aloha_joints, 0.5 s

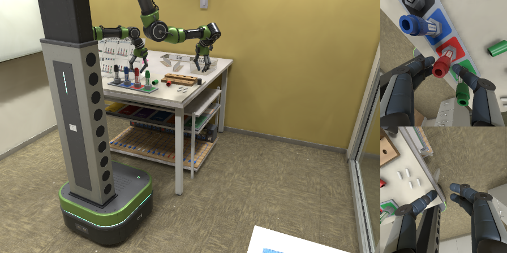R joints 33 12 79 38 -103 76, 483 -405 937, 0 0 -100, -25 -97 0, 24, tips 0 -21 145, 12 20 147, -12 20 147. L joints -32 -1 89 4 -62 170, 407 16 886, -18 16 -97, 73 -63 -24, 34, tips 0 26 145, 12 -25 147, -12 -25 147. Torso joints 807. Base. Camera -1124 -1146 1437, 80 40 -45, 46 -89 2
[-0.556, -0.023, 1.547, 0.078, -1.075, 2.962, 0.27, 0.000, 0.026, 0.145, 0.012, -0.025, 0.147, -0.012, -0.025, 0.147, 0.578, 0.210, 1.387, 0.671, -1.797, 1.334, 0.19, 0.000, -0.021, 0.145, 0.012, 0.020, 0.147, -0.012, 0.020, 0.147, 0.807, 0.000, 0.000, 0.000]

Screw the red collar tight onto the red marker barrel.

[-0.555, -0.023, 1.545, 0.083, -1.076, 2.949, 0.16, 0.000, 0.018, 0.145, 0.012, -0.017, 0.147, -0.012, -0.016, 0.147, 0.578, 0.210, 1.387, 0.671, -1.797, 1.334, 0.19, 0.000, -0.021, 0.145, 0.012, 0.020, 0.146, -0.012, 0.020, 0.147, 0.807, 0.000, 0.000, 0.000]
